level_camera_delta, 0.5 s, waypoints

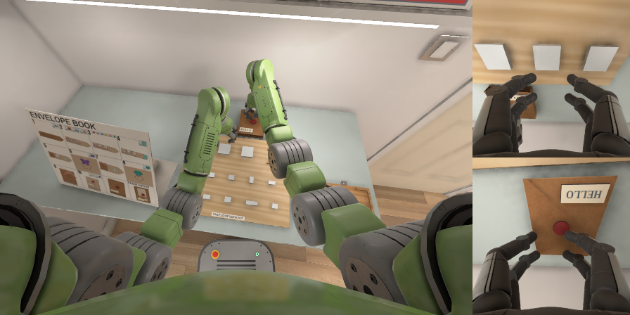R 99 635 588, 8 98 19, -99 6 15, 42, tips 18 -29 147, 18 28 146, -18 27 147, -18 -28 147. L -56 619 457, 3 97 25, -99 0 14, 48, tips 19 32 147, 18 -32 147, -18 -32 147, -18 32 147. Base. Head 0 60. Camera 690, 0 87 50, 100 0 0

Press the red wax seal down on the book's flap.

R510512498499501495499t500501500i500500500m500500500r500500500 L500500500500500500501t501500500i500500500m500500499r500500500 B500500500 E500500
